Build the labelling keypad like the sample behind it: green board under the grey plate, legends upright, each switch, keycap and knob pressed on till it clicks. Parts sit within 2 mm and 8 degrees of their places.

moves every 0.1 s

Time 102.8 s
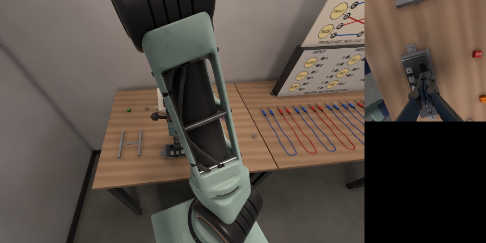C551 R493656346500600500490500599000e493511299

R500507500
R500509500
hold
hold
R500504500
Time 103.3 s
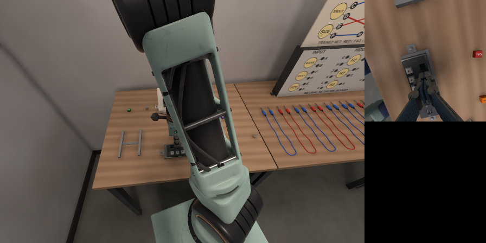C551 R493656346499600500490500599000e493511299

R500498500500501499500
R502490502500502499500
R507484505500505500538
R520488512500513500500
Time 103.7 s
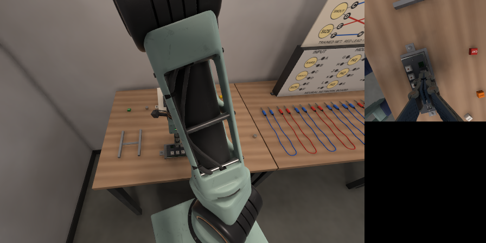C551 R495652347500600500494500600000e495510296

R534496522500522500500e502504512
R547500531499530500500e501510524
R555500536500536500500e502513531
R557500536500537500500e504515533
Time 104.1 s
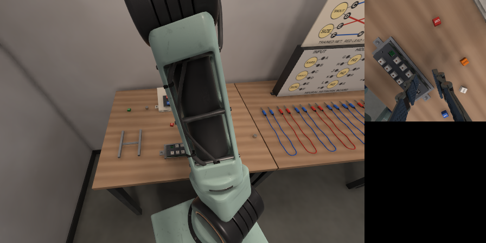C551 R514651359500600499536501593038e496513305

R556501535500536500500e505518535
R546505529500529499500
R536510523501523499500
R523513515501515499500
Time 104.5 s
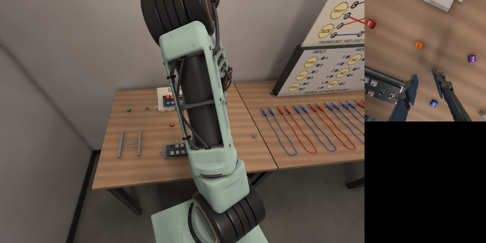C551 R535653371499600499574501567038e499522320

R513513509501509499500
R505509503
R501505500
hold
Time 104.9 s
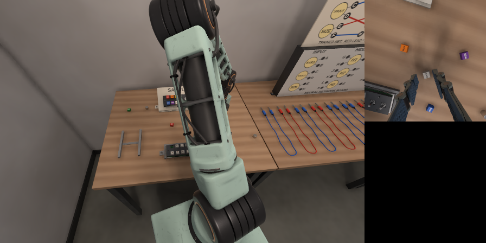C551 R539657374500600500579500561038e500525324

R499501500
hold
hold
R501502500
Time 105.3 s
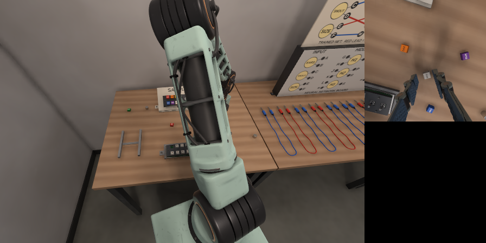C551 R539657374500600500579500561038e500525324

R503505500
R503508500
R503508500
R501507500
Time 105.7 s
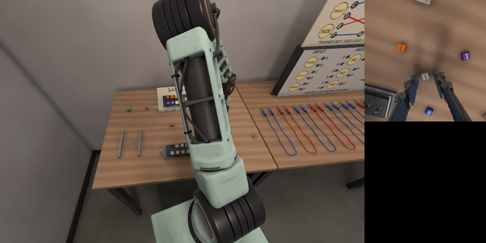C551 R540660374500600500579500561038e501526326

R500505500500499501471
R500504500
R500502500500500500500
hold
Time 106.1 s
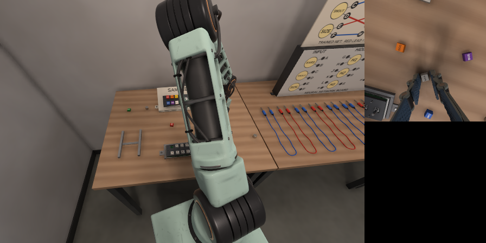C551 R540662374499600500579501562019e502527327

R500500499
hold
hold
hold
hold
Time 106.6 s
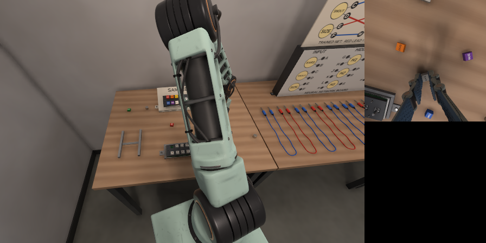C551 R540662373500600500579500562017e502527327

R500496500
R499491499500502500500
R494481495500509500500e489491486
R489473490500517500500e483486477
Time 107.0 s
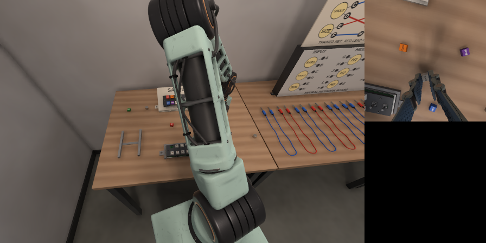C551 R538656372500600501584500554017e500525324

R482474483500528500500e479486472
R476481477499539500500
R471490474499545500500
R470497473499546500500
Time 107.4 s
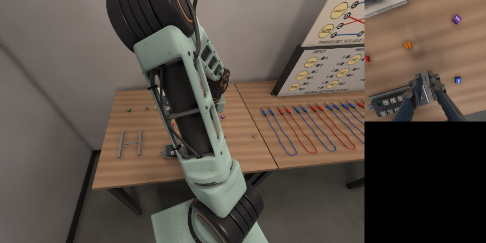C551 R527648362500600501600500497017e490519311

R470500472499547500500e469500475
R471501472499547501500e468503475
R470501472499548501500e469505472
R471500473499547500500e470506469
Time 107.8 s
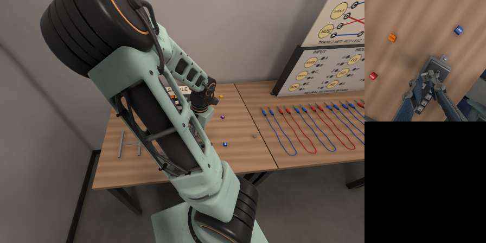C551 R514649350500600501573500432017e476520299

R471500474499546500500e470508468
R473501475499543500500e472510468
R478502479499536500500e477510473
R484503484499527501500e483509481
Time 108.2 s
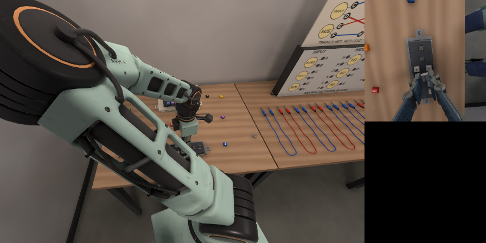C551 R503649340501600500522500403017e464524285

R490507490500517501500
R494510495500510500500
R497509498
R499505499
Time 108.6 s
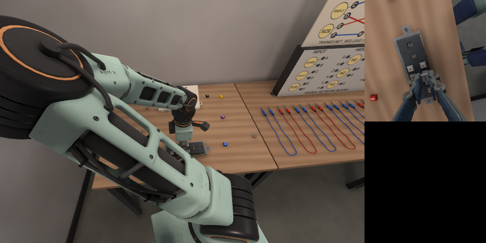C551 R500652338501600500509500400017e460527283

R500502500500500501500
hold
hold
hold
R501500499
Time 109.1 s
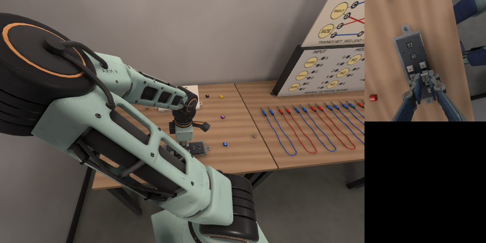C551 R500653338500600500509500400017e460526284

R502501499500499499500
hold
R501501500
R501503500
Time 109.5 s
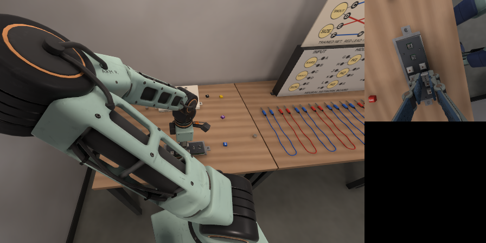C551 R501653338501600500510500400017e460527284

R500505500
R500505500
R500506500
R500507500
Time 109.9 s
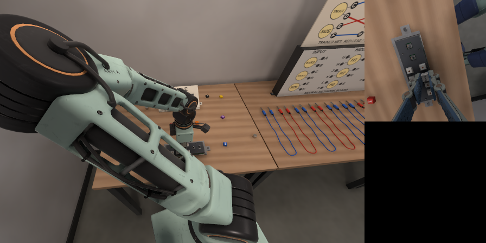C551 R501655338500600500510500400017e460527285

R500509500
hold
hold
R501506500
R501503500499500500510
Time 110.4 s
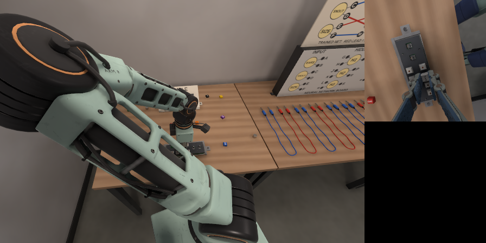C551 R501655338500600500510500400017e460527286

R501502500500500500505
hold
R499499499
hold
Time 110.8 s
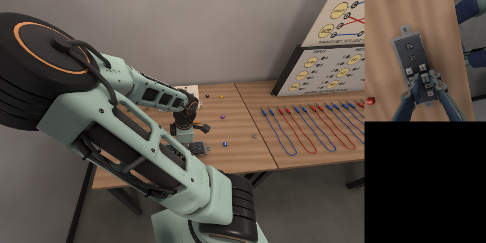C551 R501655338500600500510500400022e460527286

hold
hold
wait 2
R500495500
R499490501
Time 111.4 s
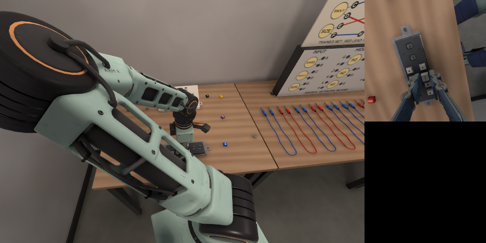C551 R501653338500600500510500400022e460527285

R494484506
R486481513499501500516
R473487525499502500500e487511497
R460496537500502500500e480521505
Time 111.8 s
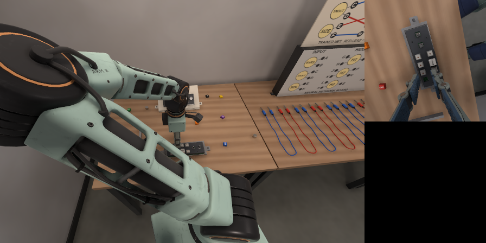C551 R492647346500600500508500400036e458528281

R451500544501502500500e480525511
R448500547501502500500e482525515
R446500549501503501500e485526520
R445500549501503502500e487527523
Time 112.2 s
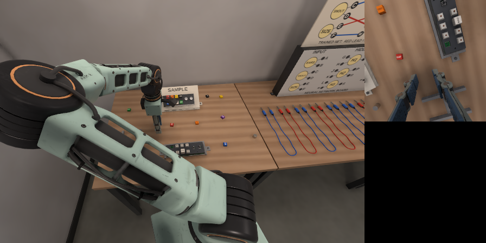C551 R469647367501600500504500400038e450539288

R445500549501503502500e490529526
R446500549e494529529
R446500549501502501500e497530533
R447500550502503502500e501531537
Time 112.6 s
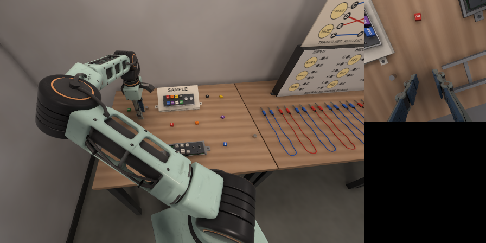C551 R445647388501600500501500400038e447553301

R449503548502503502500e506533540
R452506545e512536543
R459512537501502502500e516536541
R468517530e519536537
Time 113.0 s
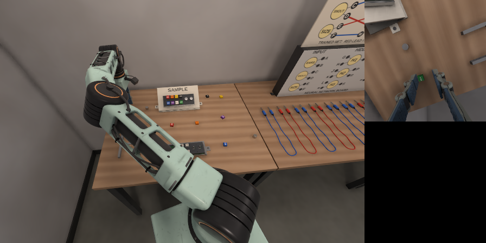C551 R426651406501600501497501400038e452570320

R479518520
R489516512501501502500
R494510506
R498506503501500502500
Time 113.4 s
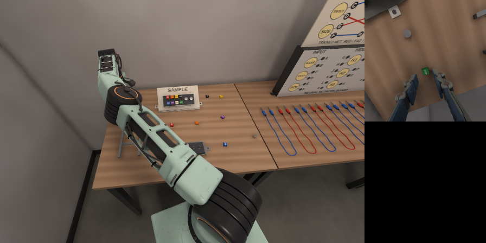C551 R422658410500600501496501400038e458580329

hold
hold
hold
hold
R502502499500499499500
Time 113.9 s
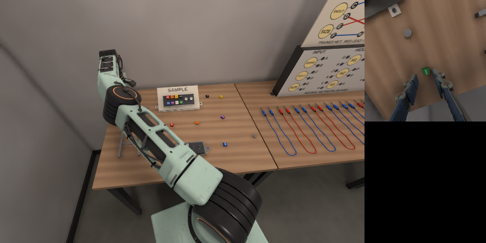C551 R422658410499600502497502400038e457580329

R503505498499498499500
R503508498
R503509498499499499500
R502507498
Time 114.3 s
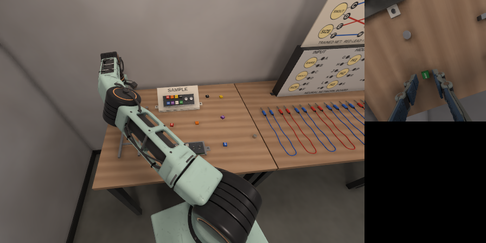C551 R423661410500600500499500400038e457581329

R501505500500499500471
R500504500
R500502500500500500500
R500501500
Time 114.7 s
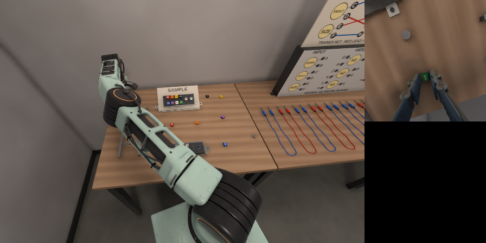C551 R423662409500600500500500400018e457581329

hold
hold
hold
hold
R500496500
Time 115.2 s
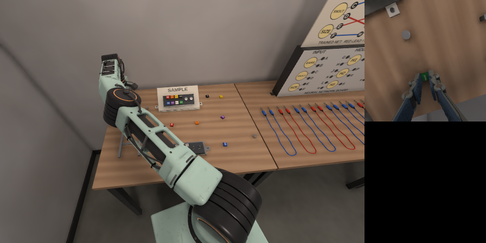C551 R423662410500600500499500400017e457582329

R502491498
R510479491
R520470483500499500500
R531469474
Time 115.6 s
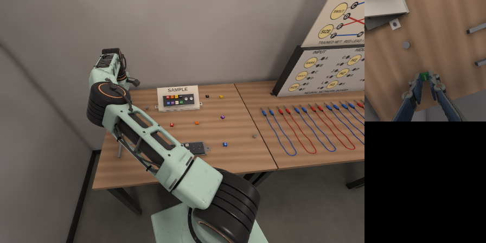C551 R429653405499600501500501400017e453572322

R541475466499499499500e485461459
R548484459499498498500
R552493455499498498500
R555499454499498498500
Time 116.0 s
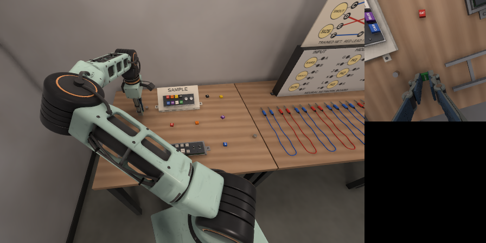C551 R450647386499600501503501400017e448553303

R556500454499497498500e503471470
R556500454e506474473
R555500455499498499500e509474477
R556500455499498499500e512474481
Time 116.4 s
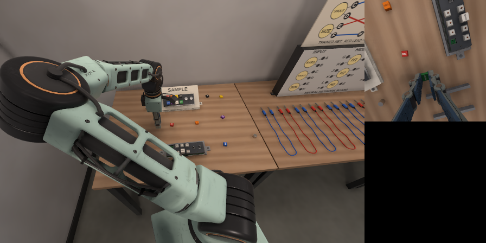C551 R474646366499600501506501400017e451540291

R556500454499498499500e515475484
R554501455499497498500e517476487
R552501458e518478491
R544503464499498499500e515484496
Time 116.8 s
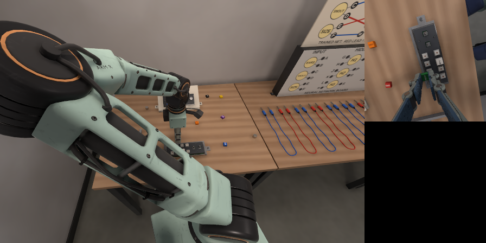C551 R497647346499600501510501400017e459528284

R536507470
R525511480
R515513490
R507511496
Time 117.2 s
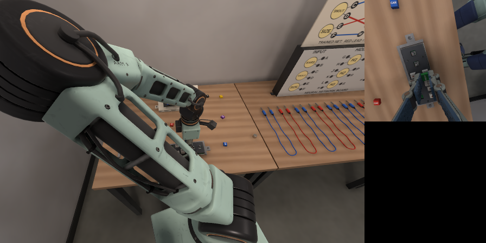C551 R506652339500600500510500401017e463525287

R503506499
hold
hold
R500501500500499500500
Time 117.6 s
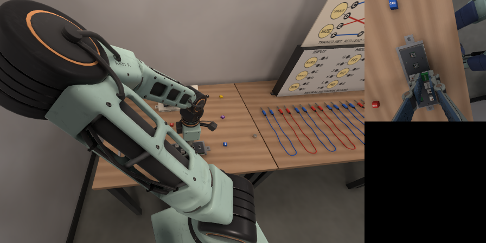C551 R507653338500600500511500401017e463525288

hold
R500503500
R499505500
R500506500
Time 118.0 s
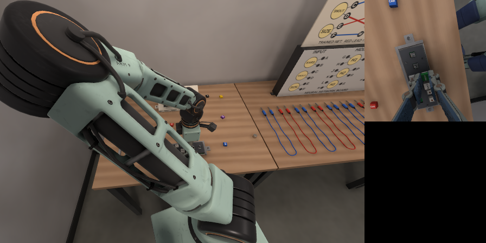C551 R507654338500600500511500401017e463526289

R500506500
R500508501
R500509500
R500509500
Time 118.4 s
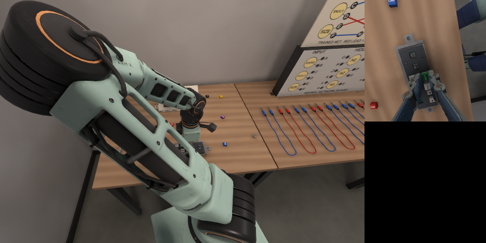C551 R507655339500600500511500401017e463526291

hold
R500507500
R500504500499500499510
R500503500499500499505
R500502501500500500500
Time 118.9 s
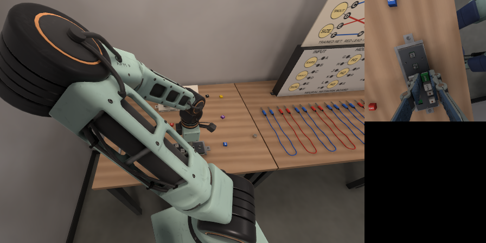C551 R507655338500600499511499401025e463526290

hold
R500499500
R500499500
hold
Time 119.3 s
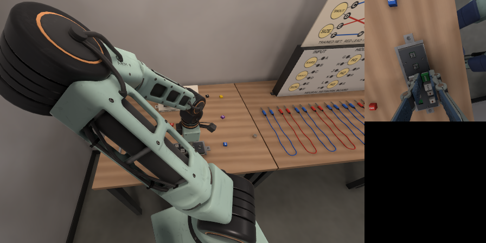C551 R507655339500600500511500401022e463526290

hold
hold
R500495500
R499490502
R493484509
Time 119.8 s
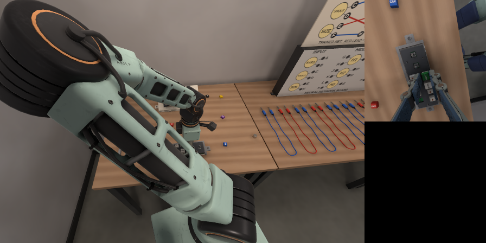C551 R506653339500600500511500401022e463525289

R484481519500500500516e492504490
R473487533e485513500
R464496546e483521513
R458499554e483526521
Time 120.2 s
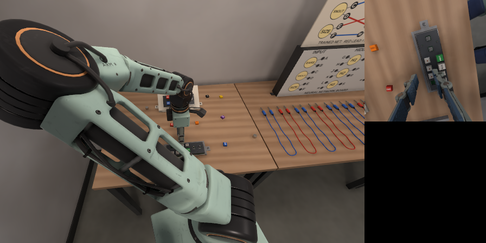C551 R496647353500600500511500401038e458530289

R455500557e485527524
R455500557e488528526
R455500557
R454500557
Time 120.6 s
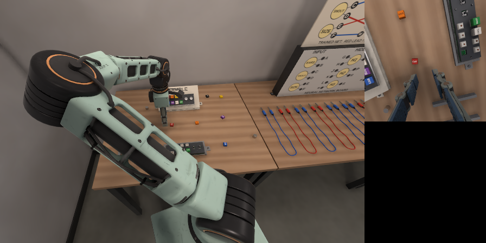C551 R476647378501600499511499401038e453543301

R455501557e499531533
R456502555502501501500e502533535
R459504552e507533537
R465509544e510531535
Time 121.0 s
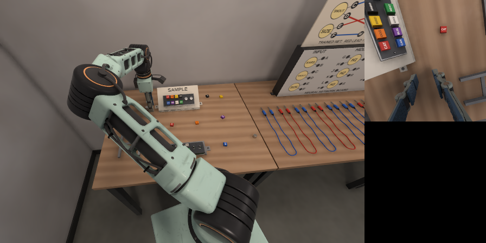C551 R457648402502600499511499401038e454558317

R474516534e511528530
R483517522e507523520
R491515513
R496510506
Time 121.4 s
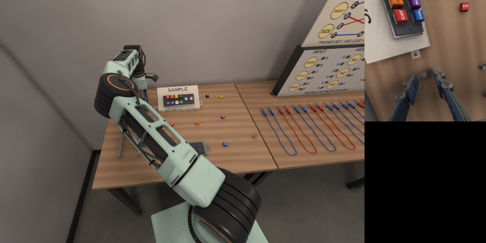C551 R449655412501600499511499401038e458569326

R499506502
hold
hold
hold
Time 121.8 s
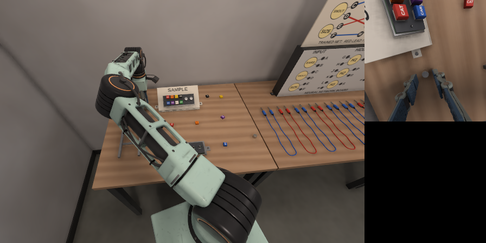C551 R449656413500600500511500401038e458570327

R500502500
R500505500
R500508500
R500509500
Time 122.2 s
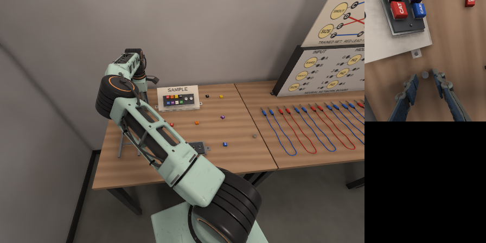C551 R449658413500600500511500401038e457570327

R500508500
R500507500500500500471
R500504500
R500502500
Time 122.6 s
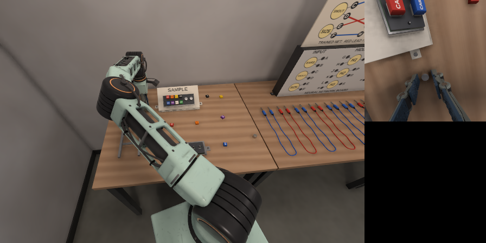C551 R449661412500600500511500401027e457572327

hold
hold
R501496500
R503490498
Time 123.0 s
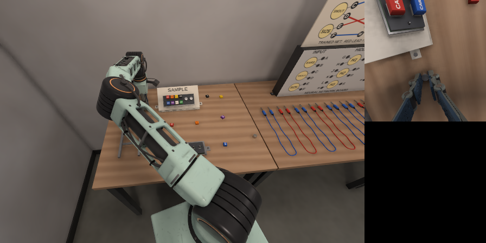C551 R449661412500600500510500401017e457571327

R511478490
R521468480
R535466467e493460470
R546474457e494460466
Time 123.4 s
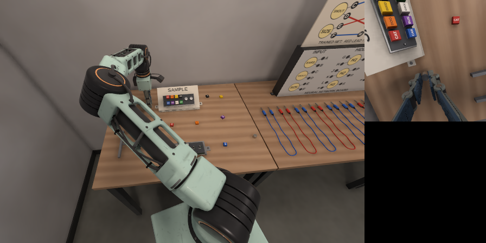C551 R458649404499600501511501401017e455558318

R551486451e498463468
R554494449498500499500e502467471
R554499449e505472476
R555501449e508473479
